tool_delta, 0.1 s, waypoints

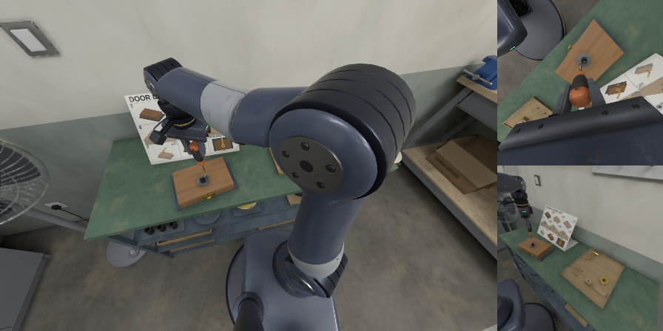R -164 403 336, 0 100 0, -99 0 17, 31. Camera 1442, 0 82 57, 100 0 0

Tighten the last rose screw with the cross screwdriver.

R500500500500500468491
